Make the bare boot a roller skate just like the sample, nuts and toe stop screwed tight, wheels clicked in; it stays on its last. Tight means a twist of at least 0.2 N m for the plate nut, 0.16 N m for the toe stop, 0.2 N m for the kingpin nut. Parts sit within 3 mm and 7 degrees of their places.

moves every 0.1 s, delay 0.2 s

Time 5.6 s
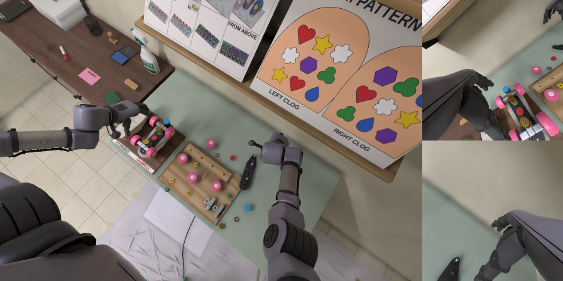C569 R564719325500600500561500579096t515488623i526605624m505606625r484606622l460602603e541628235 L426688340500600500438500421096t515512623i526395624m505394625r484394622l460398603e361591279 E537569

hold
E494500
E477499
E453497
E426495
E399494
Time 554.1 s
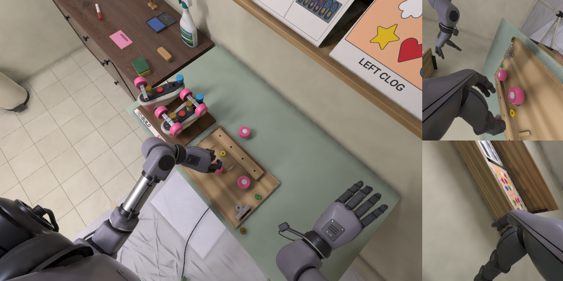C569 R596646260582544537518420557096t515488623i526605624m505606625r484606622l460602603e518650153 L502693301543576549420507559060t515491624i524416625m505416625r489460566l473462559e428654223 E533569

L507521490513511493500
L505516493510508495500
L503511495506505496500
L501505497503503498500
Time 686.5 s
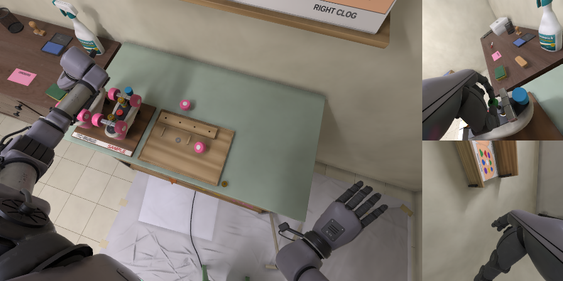C569 R591642260583544535519420557096t515488623i526605624m505606625r484606622l460602603e511646155 L374676377500600500597501476004t515467608i522441609m505455562r488458556l472460551e387621289 E533569

L501503500
L501505500
L500507500
L500500499
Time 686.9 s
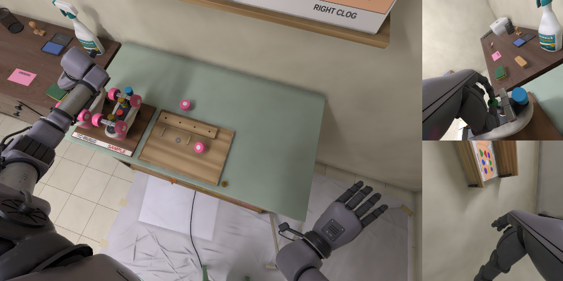C569 R591642260583544535519420557096t515488623i526605624m505606625r484606622l460602603e511646155 L374676377499600501597501476004t515467607i522441609m505455562r488458556l472460551e387622289 E533569

hold
hold
hold
hold
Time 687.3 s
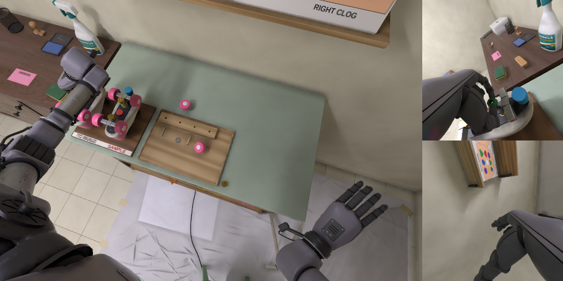C569 R591642260583544535519420557096t515488623i526605624m505606625r484606622l460602603e511646155 L374676377500600500597501476004t515468608i522441609m505455562r488458556l472460551e387621289 E533569

hold
hold
L500502500
L500504500
L501505500
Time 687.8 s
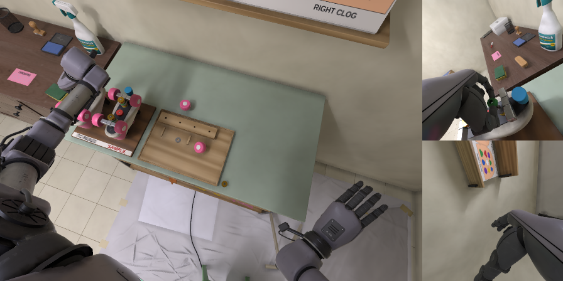C569 R591642260583544535519420557096t515488623i526605624m505606625r484606622l460602603e511646155 L374676377500600501597501476004t515468608i522441609m505455562r488458556l472460551e387622289 E533569

L500500500
hold
hold
hold
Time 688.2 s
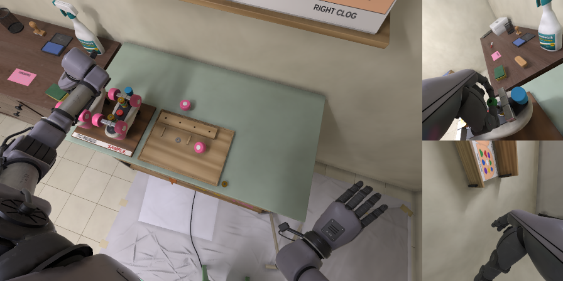C569 R591642260583544535519420557096t515488623i526605624m505606625r484606622l460602603e511646155 L373677377500600501597501476005t515468608i522441609m505455562r488458556l472460551e387622289 E533569

hold
hold
L502498499500500505500
L502497499500500510500
L502498499500500510500
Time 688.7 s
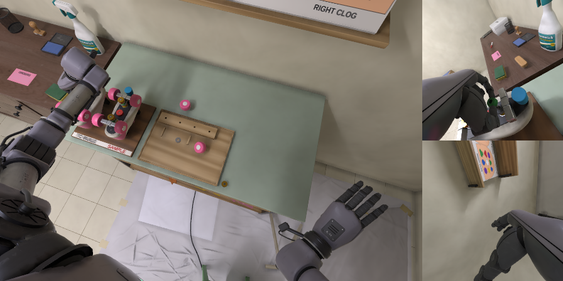C569 R591642260583544535519420557096t515488623i526605624m505606625r484606622l460602603e511646155 L373676377499600501597501476005t515468608i522441609m505455562r488458556l472460551e388622289 E533569

L501500499500500508500
L500501500500500505500
L500502500
L500502500t503495498
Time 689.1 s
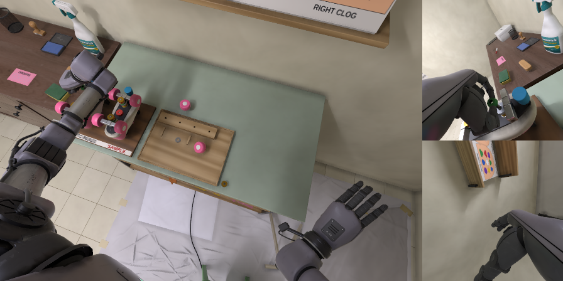C569 R591642260583544535519420557096t515488623i526605624m505606625r484606622l460602603e510646155 L374676377485599501596514476005t515468608i522441609m505455562r488458556l472460551e393626289 E533569

hold
hold
hold
hold
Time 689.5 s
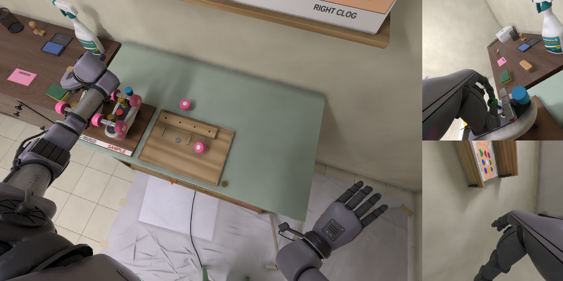C569 R591642260583544535519420557096t515488623i526605624m505606625r484606622l460602603e511646155 L374676377485599501596515476005t517468608i522441609m505455562r488458556l472460551e394626289 E533569

L500501500
L500502500
L500503500
L500504500
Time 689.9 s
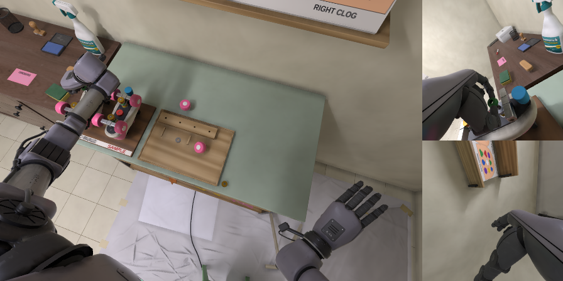C569 R591642260583544535519420557096t515488623i526605624m505606625r484606622l460602603e511646155 L374677377485599501596515476005t517468608i522441609m505455562r488458556l472460551e394627289 E533569

L500505500
L500505500
L500505500
L500506500
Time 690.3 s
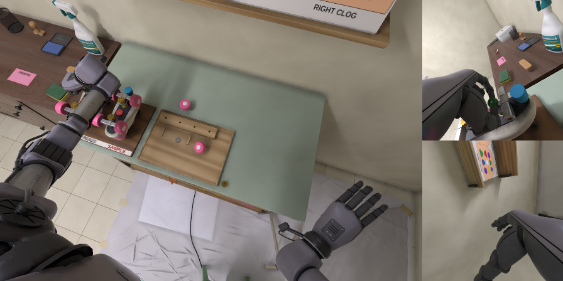C569 R591642260583544535519420557096t515488623i526605624m505606625r484606622l460602603e511646155 L374679377485599501596515476005t517468608i522441609m505455562r488458556l472460551e395627289 E533569

L500506500
L500505500
hold
L500500500
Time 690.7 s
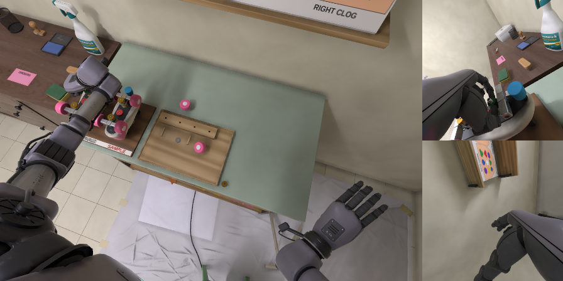C569 R591642260583544535519420557096t515488623i526605624m505606625r484606622l460602603e511646155 L374681377485599501596515476005t517468608i522441609m505455562r488458556l472460551e396628289 E533569

hold
Lt500495499
hold
hold
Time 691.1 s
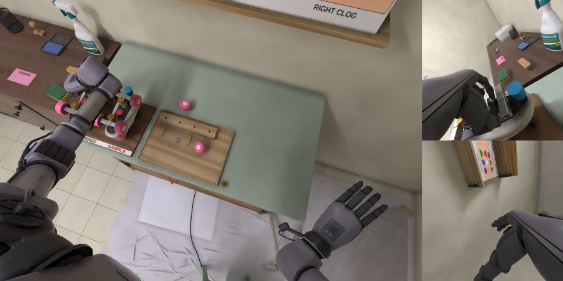C569 R591642260583544535519420557096t515488623i526605624m505606625r484606622l460602603e511646155 L374681377485599501596515476005t517468608i522441609m505455562r488458556l472460551e396628289 E533569

hold
Li500504498
Lt501498499i500502499
Lt500501500i500501500
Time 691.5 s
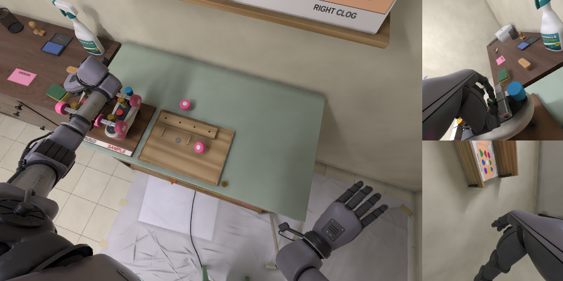C569 R591642260583544535519420557096t515488623i526605624m505606625r484606622l460602603e511646155 L374681377485599501596515476005t516468608i522441609m505455562r488458556l472460551e396628289 E533569

Li500499500
Lt500501500
Lt500501500i500499500
Lt500502500i500498500
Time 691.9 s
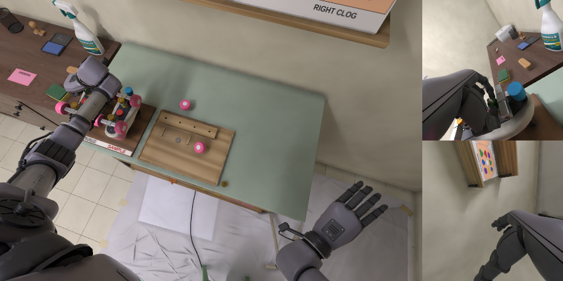C569 R591642260583544535519420557096t515488623i526605624m505606625r484606622l460602603e511646155 L374681377485599501596515476007t516469608i522440609m505455562r488458556l472460551e396628289 E533569

Lt500506501i501494500m500500501r500500501l500500501
Lt500508501i501493500m500501506r500501505l500501504
Lt499508501r500503506l501503505
Lm500500506r500502507l501502506
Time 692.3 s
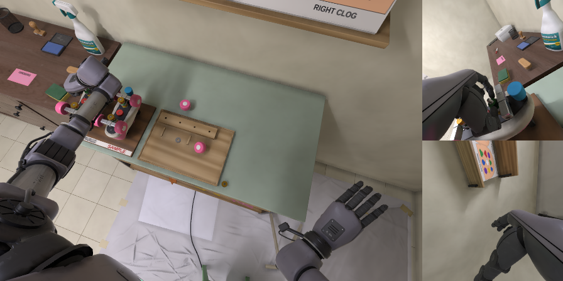C569 R591642260583544535519420557096t515488623i526605624m505606625r484606622l460602603e511646155 L374681377485599501596515476014t516474608i523434609m505456564r488458557l472460552e396628289 E533569

Lt500499500m500500506r500501505l500501505
L500499500m500500505r500500504
L500495500m500500504
L500488500l500500501
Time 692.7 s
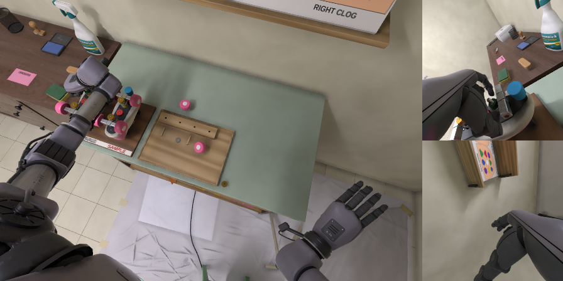C569 R591642260583544535519420557096t515488623i526605624m505606625r484606622l460602603e511646155 L374681377485599501596515476018t516476609i523432609m505456572r489460565l473462559e396628289 E533569

L506483497500502500500m500500501
L515481493500504500500
L528483487499506499500
L541485483499509498500
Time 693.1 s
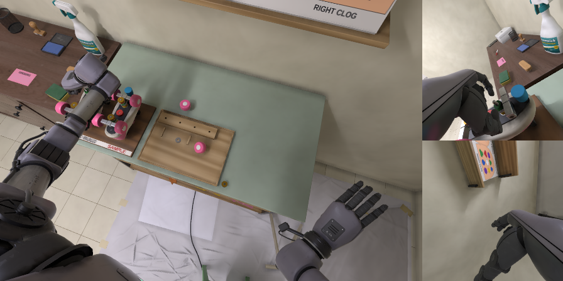C569 R591642260583544535519420557096t515488623i526605624m505606625r484606622l460602603e511646155 L377674375484599501595516474016t516475609i523432609m505456574r489460566l473462559e392627287 E533569

L549487479499512497500
L552486477499513497500
L553488477499513497500
L554492477499513497500
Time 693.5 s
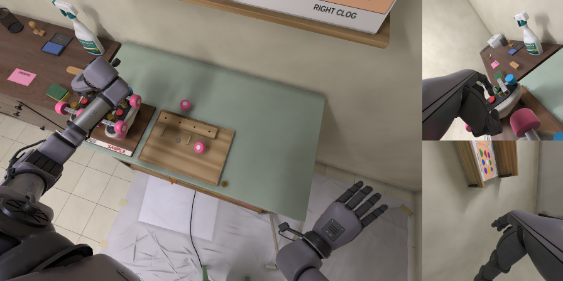C569 R591642260583544535519420557096t515488623i526605624m505606625r484606622l460602603e510646155 L396667366488599503590513458017t516475609i523432609m505456574r489460566l473462559e390629280 E533569

L556496476499513497500
L555499476499513498500
L553506477498513498500
L550515479498513497500
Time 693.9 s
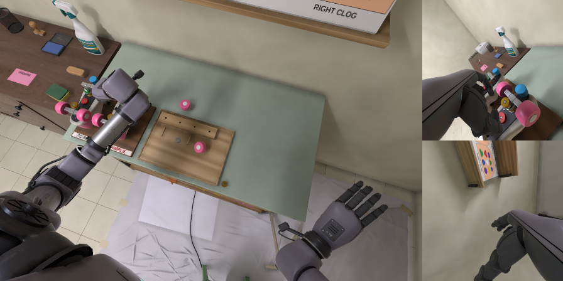C569 R591642260583544535519420557096t515488623i526605624m505606625r484606622l460602603e510646155 L420665356491600504580509441017t516475609i523432609m505456574r489460566l473462559e403641271 E533569

L547527481499513497500
L539539483499513498500
L534546484498513498500
L533546485499512498500
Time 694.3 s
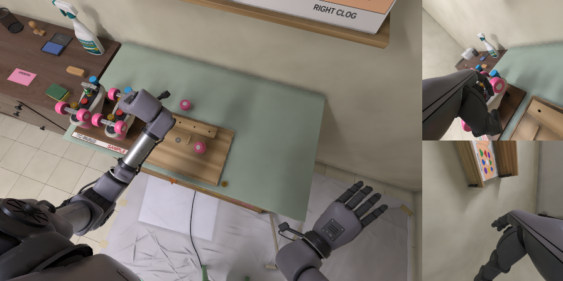C569 R591642260583544535519420557096t515488623i526605624m505606625r484606622l460602603e510646155 L440676347495600503567506426017t516475609i523432609m505456574r489460566l473462559e422650257 E533569

L533547486499512498500
L533546486499512497500
L528540488499511497500
L523533489499509498500
